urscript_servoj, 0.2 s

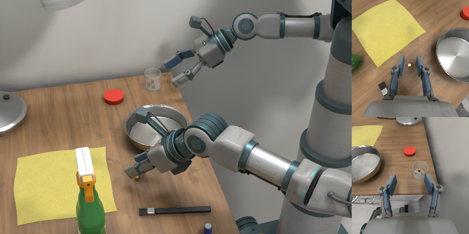R joints -38 -16 17 127 31 -34 141, 315 -280 57, 86 -4 -52, -5 -100 0, 67. L joints 22 25 -52 99 -153 49 6, 481 9 45, 49 -50 -71, -72 -70 0, 30. Torso joints 497. Camera 664 823 870, -24 -73 -64, -96 29 2
servoj([-0.6615, -0.2757, 0.3015, 2.2204, 0.5473, -0.5854, 2.4588]) # right
rq_move(76) # right
servoj([0.3840, 0.4284, -0.9053, 1.7254, -2.6633, 0.8488, 0.1128]) # left
rq_move(176) # left
set_torso([0.497])

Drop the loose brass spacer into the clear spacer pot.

servoj([0.3802, 0.4279, -0.9074, 1.7103, -2.6619, 0.8327, 0.1058]) # left
